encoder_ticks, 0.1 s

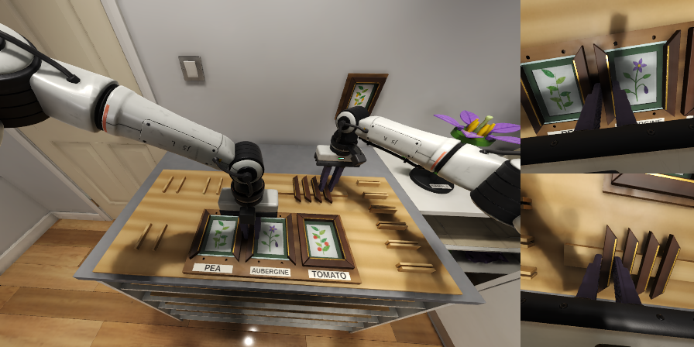R joints 81 28 -85 63 -97 87 35, 587 -215 36, 0 1 -100, 1 100 1, 21. L joints 112 12 -124 105 -74 57 81, 395 39 40, 0 -1 -100, -1 -100 1, 19. Torso joints 386. Base. Head 3 43. Camera 153 4 500, 73 3 -68, 4 -100 0
2975,2370,1082,2767,946,3043,2450,21,3322,2189,636,3242,1211,2702,2965,19,386,0,0,2048,2077,2537

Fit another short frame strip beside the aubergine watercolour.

2975,2369,1082,2766,946,3043,2449,8,3319,2187,634,3240,1209,2701,2965,34,385,0,0,2048,2077,2537
